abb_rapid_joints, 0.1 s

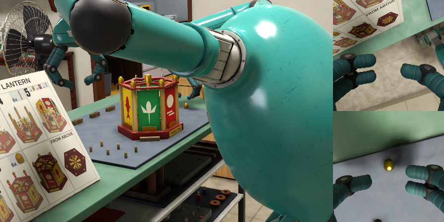R joints 98 97 -80 113 98 -76 -131, 445 -373 49, -3 1 -100, -98 20 4, 41, tips 0 -29 130, 12 28 130, -12 29 131. L joints 131 116 -75 129 -60 104 -73, 326 357 249, 0 1 -100, -48 -88 -1, 29, tips 0 24 130, 12 -23 131, -12 -23 131. Torso joints 384. Base. Camera -325 1108 445, 48 -84 -26, -87 -49 -4
T_ROB_R: MoveAbsJ [97.8,97.2,-80.2,112.9,98.1,-75.8,-130.6], vmax, fine, tool0;
T_ROB_R: g_MoveTo 40.7;
T_ROB_R: Set_thumb [0.0,-29.3,129.8];
T_ROB_R: Set_index [11.5,28.4,130.5];
T_ROB_R: Set_middle [-11.5,28.7,130.7];
T_ROB_L: MoveAbsJ [130.9,115.6,-75.3,129.4,-60.2,103.7,-72.8], vmax, fine, tool0;
T_ROB_L: g_MoveTo 29.3;
T_ROB_L: Set_thumb [0.0,23.6,129.7];
T_ROB_L: Set_index [11.5,-22.9,131.1];
T_ROB_L: Set_middle [-11.5,-22.8,130.8];
Set_torso [383.5];
Set_base [0.0,0.0,0.0];

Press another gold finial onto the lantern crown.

T_ROB_R: MoveAbsJ [97.6,97.2,-80.2,113.0,97.9,-75.6,-130.6], vmax, fine, tool0;
T_ROB_R: g_MoveTo 33.2;
T_ROB_R: Set_thumb [0.0,-24.8,129.8];
T_ROB_R: Set_index [11.5,23.8,130.5];
T_ROB_R: Set_middle [-11.5,24.2,130.7];
T_ROB_L: Set_thumb [0.0,24.2,129.7];
T_ROB_L: Set_index [11.5,-23.4,131.0];
T_ROB_L: Set_middle [-11.5,-23.4,130.7];
